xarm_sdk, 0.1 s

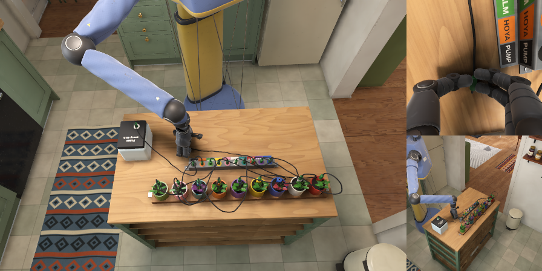R 605 -530 884, 0 0 -100, 70 -72 0, 2, tips 0 -14 158, 15 9 159, -15 12 160. Base. Camera 1198 -736 2071, -45 23 -87, 52 85 -4
arm.set_servo_cartesian([605.3, -530.1, 883.9, -180.0, -0.3, 44.2])
arm.set_gripper_position(13)
arm.move_thumb(0.0, -14.4, 157.7)
arm.move_index(15.2, 8.6, 159.0)
arm.move_middle(-15.2, 12.2, 159.7)
base.move(0.0, 0.0, 0.0)

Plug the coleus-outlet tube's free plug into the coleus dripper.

arm.set_servo_cartesian([605.5, -529.6, 914.3, -180.8, -4.2, 46.0])
arm.set_gripper_position(0)
arm.move_thumb(0.0, 6.4, 143.0)
arm.move_index(15.2, -8.3, 148.5)
arm.move_middle(-15.2, -7.5, 148.5)
base.move(0.0, 0.1, 0.0)
